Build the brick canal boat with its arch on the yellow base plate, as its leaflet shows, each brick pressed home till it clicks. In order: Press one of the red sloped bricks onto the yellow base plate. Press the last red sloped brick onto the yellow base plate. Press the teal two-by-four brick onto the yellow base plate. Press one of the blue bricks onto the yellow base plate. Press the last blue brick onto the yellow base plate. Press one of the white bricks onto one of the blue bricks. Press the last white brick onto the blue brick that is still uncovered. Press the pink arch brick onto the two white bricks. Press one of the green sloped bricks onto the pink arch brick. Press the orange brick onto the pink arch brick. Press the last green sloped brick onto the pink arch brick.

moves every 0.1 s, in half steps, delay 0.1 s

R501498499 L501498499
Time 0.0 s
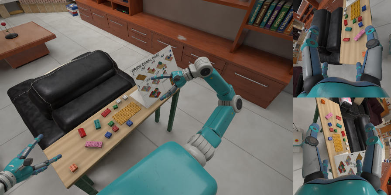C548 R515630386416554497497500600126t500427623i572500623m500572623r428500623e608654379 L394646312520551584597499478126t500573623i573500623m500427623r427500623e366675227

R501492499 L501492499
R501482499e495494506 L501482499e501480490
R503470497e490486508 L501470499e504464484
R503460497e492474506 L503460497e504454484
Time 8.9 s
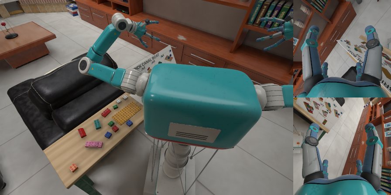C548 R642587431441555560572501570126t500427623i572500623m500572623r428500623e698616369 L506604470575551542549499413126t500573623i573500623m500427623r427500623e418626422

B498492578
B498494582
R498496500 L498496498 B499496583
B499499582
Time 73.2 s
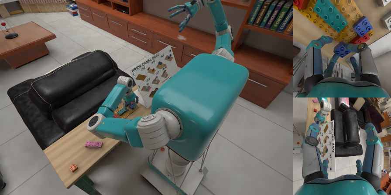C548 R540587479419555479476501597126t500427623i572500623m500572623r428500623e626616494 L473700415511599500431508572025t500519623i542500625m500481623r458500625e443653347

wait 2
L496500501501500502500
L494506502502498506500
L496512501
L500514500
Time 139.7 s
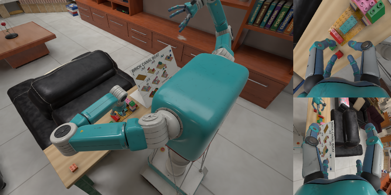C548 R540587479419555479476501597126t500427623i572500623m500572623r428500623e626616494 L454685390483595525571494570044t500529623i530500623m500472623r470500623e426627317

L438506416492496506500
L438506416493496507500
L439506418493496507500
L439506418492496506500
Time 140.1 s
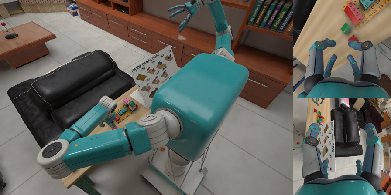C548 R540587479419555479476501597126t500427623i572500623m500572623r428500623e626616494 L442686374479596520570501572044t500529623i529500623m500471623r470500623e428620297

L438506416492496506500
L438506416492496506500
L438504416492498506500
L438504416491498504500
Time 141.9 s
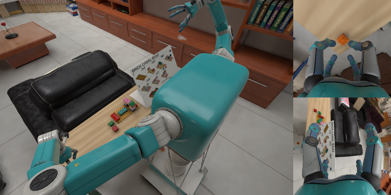C548 R540587479419555479476501597126t500427623i572500623m500572623r428500623e626616494 L400692319496600495567507574044t500529623i529500623m500471623r470500623e441604270

Lt500528504i540500500m500472503r460500500
Lt500534501i556500489m500465500r444500489
Lt500529497i547500487m500468497r453500487
Lt500518496
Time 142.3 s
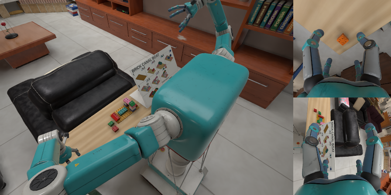C548 R540587479419555479476501597126t500427623i572500623m500572623r428500623e626616494 L400692319496600495567507574104t500559627i572500622m500442627r428500623e441604270

Lt500510497i513500492r488500493
Li509500493r492500493
Lt500501499
L500504497500500497500t500489500m500508500r496500496
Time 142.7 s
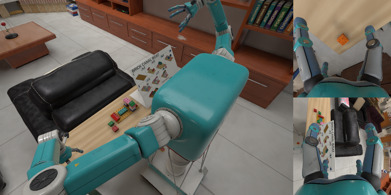C548 R540587479419555479476501597126t500427623i572500623m500572623r428500623e626616494 L400692319496600494567507574126t500573623i593500611m500428624r407500612e441604270

L499518496501500494500t500487500m500511500
L499532496500500490500t500488500m500510500e486516518
L497540495498502487500t500492500m500509499
L496540498498502487500t500494500m500510499
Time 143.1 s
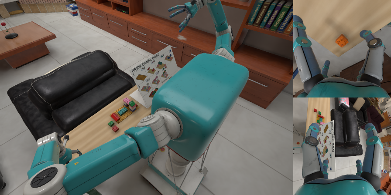C548 R540587479419555479476501597126t500427623i572500623m500572623r428500623e626616494 L400698318501600494568503574107t500560623i596500609m500439624r408500612e439606272

L500542497497500490500t500495500m500510500
L500538497t500495500m500511500
L502530499t500494500m500512500
L500518500t500493500m500511500
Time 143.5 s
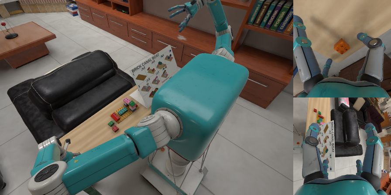C548 R540587479419555479476501597126t500427623i572500623m500572623r428500623e626616494 L400707317508599493568500573089t500553623i596500609m500451623r408500612e436612276

Lt500493500m500512500
Lt500493500m500512500
Lt500493500m500511500
Lt500491500m500506500
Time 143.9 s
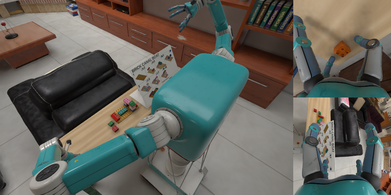C548 R540587479419555479476501597126t500427623i572500623m500572623r428500623e626616494 L400709318507599493568500573067t500544624i596500609m500464624r408500612e436614277

Lt500488500m500504500
Lt500496499m500506498
Lt500489497i497500503m500518494r498500498
Lt500494500i501500500m500506500r496500497
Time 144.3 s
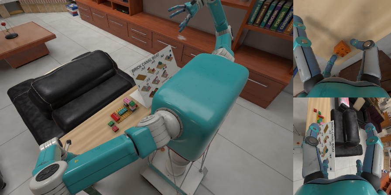C548 R540587479419555479476501597126t500427623i572500623m500572623r428500623e626616494 L400709317507599493568500573051t500534623i596500609m500470623r408500612e436614277

Lt500489500m500509501
Lt500491501m500506503
Lt500489500m500510501
Lt500493500m500502500
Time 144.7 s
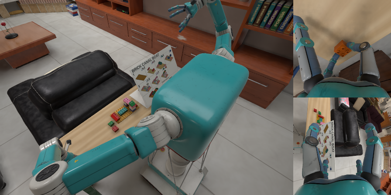C548 R540587479419555479476501597126t500427623i572500623m500572623r428500623e626616494 L400709317507599493568500573029t500524623i595500610m500481624r406500610e436614277

Lt500492496i500500499m500513493r499500499
Lt500483490i498500502m500526482r502500502
Lt500477484i495500504m500536472r505500504
L502488499t500477486i495500504m500533475r506500505
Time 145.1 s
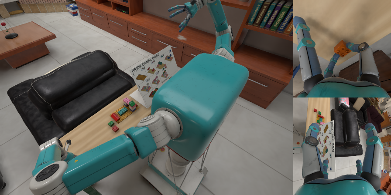C548 R540587479419555479476501597126t500427623i572500623m500572623r428500623e626616494 L400709317507599493568500573026t500522623i593500612m500483623r407500611e436614277

L502462499502500499500t500475486i494500504m500533476r506500505
L500434500t500476486i495500504r505500504
L503412500i495500504
L503396500i495500503
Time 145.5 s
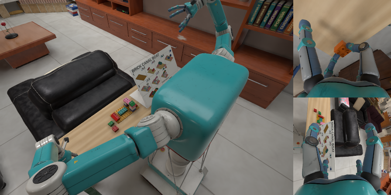C548 R540587479419555479476501597126t500427623i572500623m500572623r428500623e626616494 L400700317508599494568500573025t500522622i587500616m500483622r413500616e437610275

L502390499i498500501r502500501
L502390499
L502390499
L502390499500502500500
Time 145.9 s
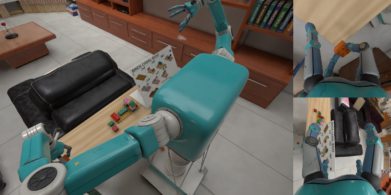C548 R540587479419555479476501597126t500427623i572500623m500572623r428500623e626616494 L400676317507600493568500574025t500522622i580500620m500483622r418500619e442600270

L503388498
L503390498
L502390499
L502390499
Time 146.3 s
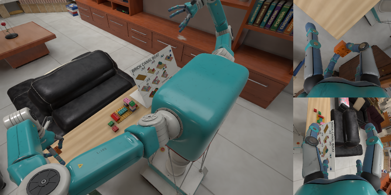C548 R541587479419555479476501597126t500427623i572500623m500572623r428500623e626616494 L400656317507600493568500573025t500522622i580500620m500483622r419500620e445593268

L503390500500502497500
L502390499
L502390499
L503400498
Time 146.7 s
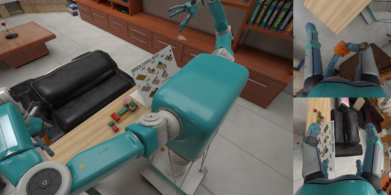C548 R540587479419555479476501597126t500427623i572500623m500572623r428500623e626616494 L400629317508599494569499573025t500522622i580500620m500483622r419500620e446590269

L503428498
L502452499e496484512
L500462500e503474510
L501462502500502500500e506470508
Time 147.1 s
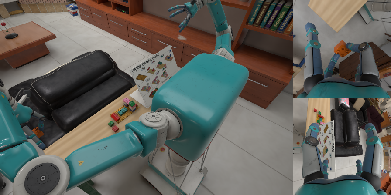C548 R540587479419555479476501597126t500427623i572500623m500572623r428500623e626616494 L400616317508599493569499573025t500522622i580500620m500483622r419500620e444588272

L503462500e507468510
L504460499e510466507
L512458504e512466506
L520458508e516462506
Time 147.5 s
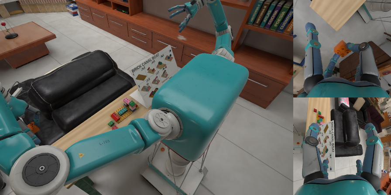C548 R540587479419555479476501597126t500427623i572500623m500572623r428500623e626616494 L400608318508599493569500572025t500522622i580500620m500483622r419500620e445581274

L526458509e518462505
L529456509e520464503
L553464519e523470494
L582472530e526480484
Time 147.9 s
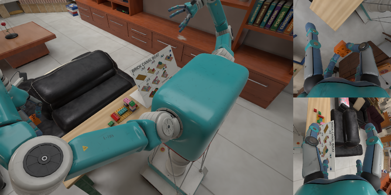C548 R540587479419555479476501597126t500427623i572500623m500572623r428500623e626616494 L406599320507599493569500572025t500522622i580500620m500483622r419500620e449573275

L599480536500502500500e522490482
L601486536
L601488536
L600488537e500498500
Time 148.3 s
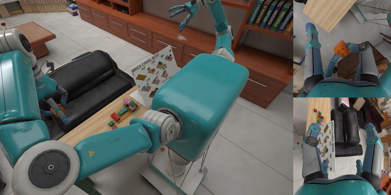C548 R541587479419555479476501597126t500427623i572500623m500572623r428500623e626616494 L427595328507600493570500572025t500522622i580500620m500483622r419500620e453570272

L601486539e496496508
L599488540e494488516
L591490553500502497500
L578492569
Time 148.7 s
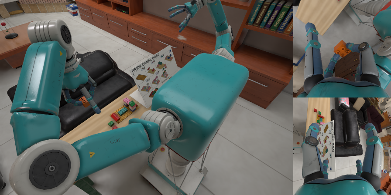C548 R540587479419555479476501597126t500427623i572500623m500572623r428500623e626616494 L449593337507600493570500572025t500522622i580500620m500483622r419500620e453569273

L551496589
L524500600
L507502607e500446590
L500502608e502454596
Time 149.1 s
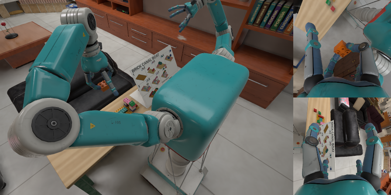C548 R541587479419555479476501597126t500427623i572500623m500572623r428500623e626616494 L458593353507599493570500571025t500522622i580500620m500483622r419500620e453557287

L497502607e502464599
L497502607e501474602
L497504607e504482603
L497504607e508490605
